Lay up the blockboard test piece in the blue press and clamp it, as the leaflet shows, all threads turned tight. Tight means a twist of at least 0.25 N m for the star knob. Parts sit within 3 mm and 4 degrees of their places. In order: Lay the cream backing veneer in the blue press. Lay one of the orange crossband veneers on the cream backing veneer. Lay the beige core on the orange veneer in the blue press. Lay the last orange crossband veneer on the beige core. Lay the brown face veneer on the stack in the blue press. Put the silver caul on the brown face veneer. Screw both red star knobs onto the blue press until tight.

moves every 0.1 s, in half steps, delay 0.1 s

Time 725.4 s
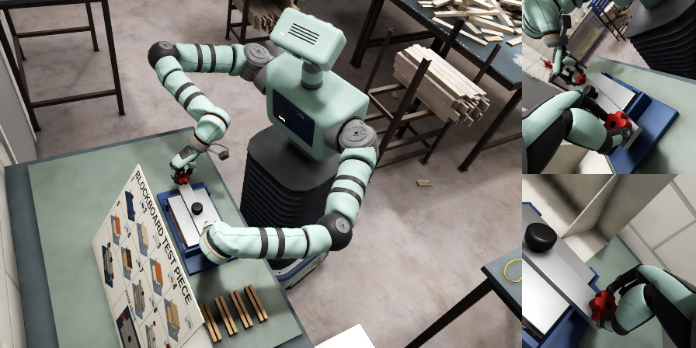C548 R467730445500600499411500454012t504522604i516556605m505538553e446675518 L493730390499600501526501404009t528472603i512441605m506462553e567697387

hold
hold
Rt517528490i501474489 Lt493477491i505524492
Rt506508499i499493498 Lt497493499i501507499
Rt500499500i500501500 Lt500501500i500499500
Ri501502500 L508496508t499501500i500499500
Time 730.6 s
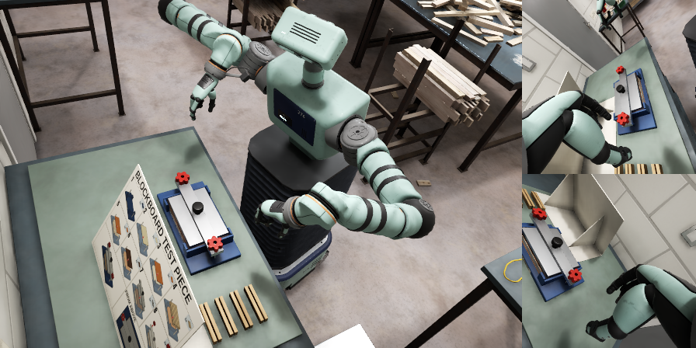C548 R478692476500600500429500430032t513509604i513570605m505537562e448654552 L525692381500600500584500445032t512491604i512430606m506463562e607676384

hold
hold
hold
hold
hold
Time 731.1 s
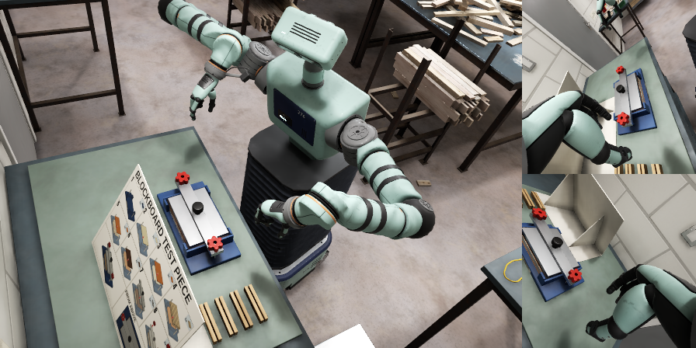C548 R478692476500600500429500430032t513509604i513570605m505537562e448654552 L525692381500600500584500445032t512491604i512430606m506463562e607676384

done
